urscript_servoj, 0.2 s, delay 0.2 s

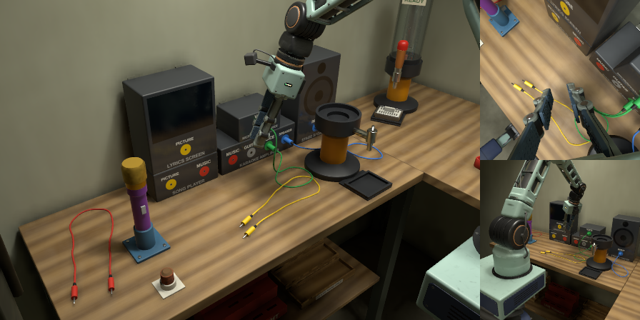R joints -1 30 2 95 23 48 -76, 589 104 175, 15 31 -94, 90 -44 0, 29. Torso joints 323. Base. Camera -107 668 671, 68 -50 -53, -59 -81 -1
servoj([-0.0140, 0.5295, 0.0282, 1.6518, 0.4015, 0.8329, -1.3334])
rq_move(202)
set_torso([0.323])
set_base([0.000, 0.000, 0.0000])

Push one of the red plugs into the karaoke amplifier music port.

servoj([-0.0148, 0.5313, 0.0276, 1.6497, 0.4007, 0.8337, -1.3322])
set_base([0.011, 0.059, 0.0007])
